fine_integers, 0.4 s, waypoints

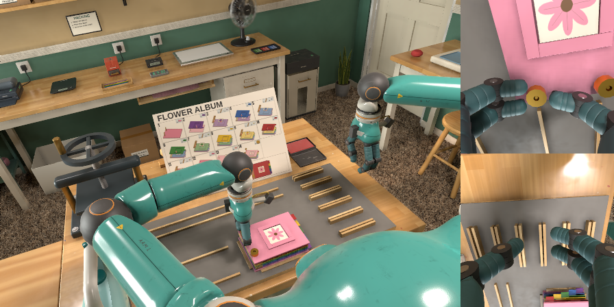R 430 -292 1029, 1 1 -100, -100 1 -1, 30, tips 0 -24 145, 12 23 146, -12 23 147. L 407 82 936, 1 0 -100, -97 23 -1, 21, tips 0 20 130, 12 -18 130, -12 -18 131. Base. Camera -157 262 1638, 78 -23 -59, -35 -93 -10
43025,-29196,102859,-21952,22277,-24,2956,0,-2384,14495,1152,2254,14620,-1151,2310,14688,40698,8165,93600,-19481,24578,-83,2115,0,2048,12955,1151,-1759,13049,-1152,-1794,13082,0,0,0

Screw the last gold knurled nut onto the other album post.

43015,-29195,102868,-21952,22275,-25,2977,0,-2394,14492,1152,2287,14629,-1152,2316,14695,40719,8187,93592,-27558,15083,-84,2083,0,2050,12978,1152,-1819,13046,-1152,-1859,13093,-2,-6,0
